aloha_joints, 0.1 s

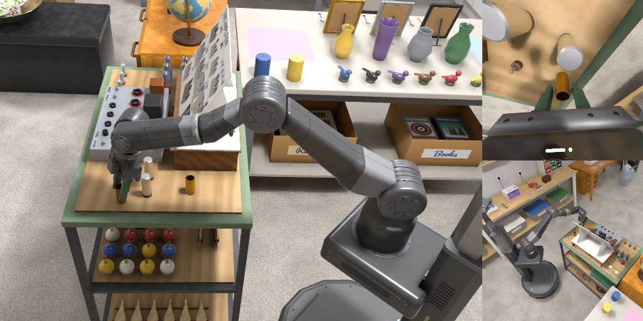R joints -37 66 40 10 63 138, 677 427 55, 7 25 -97, -96 26 0, 38. Torso joints 429. Base. Camera -156 945 1068, 45 -58 -68, -74 -67 7
[-0.643, 1.152, 0.694, 0.181, 1.092, 2.413, 0.34, 0.429, 0.000, 0.000, 0.000]

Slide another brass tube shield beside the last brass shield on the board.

[-0.642, 1.130, 0.693, 0.179, 1.115, 2.417, 0.34, 0.429, 0.000, 0.000, 0.000]
